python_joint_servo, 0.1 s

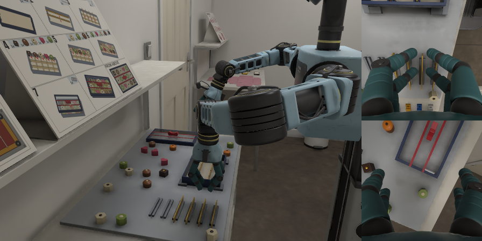R joints 105 86 -116 122 -101 56 -76, 462 -314 944, 38 18 -91, 42 -91 0, 112, tips 19 -66 131, 19 66 131, -19 66 131, -19 -66 131. L joints 92 58 -109 128 -101 75 -109, 366 183 893, 1 -1 -100, -100 -1 -1, 14, tips 19 15 131, 19 -15 131, -19 -15 131, -19 15 131. Torso joints 710. Base. Camera 250 999 1364, 22 -92 -32, -97 -23 1
right.servo_j([1.840, 1.499, -2.026, 2.129, -1.754, 0.973, -1.335])
right.gripper.move(0.112)
right.move_thumb(0.019, -0.066, 0.131)
right.move_index(0.019, 0.066, 0.131)
right.move_middle(-0.019, 0.066, 0.131)
right.move_ring(-0.019, -0.066, 0.131)
left.servo_j([1.600, 1.011, -1.899, 2.228, -1.756, 1.308, -1.894])
left.gripper.move(0.014)
left.move_thumb(0.019, 0.015, 0.131)
left.move_index(0.019, -0.015, 0.131)
left.move_middle(-0.019, -0.015, 0.131)
left.move_ring(-0.019, 0.015, 0.131)
torso.move(0.710)
base.move(0.000, 0.000, 0.000)

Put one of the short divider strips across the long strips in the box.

right.servo_j([1.840, 1.497, -2.027, 2.127, -1.755, 0.973, -1.334])
left.servo_j([1.589, 1.149, -1.928, 2.236, -1.788, 1.295, -2.025])
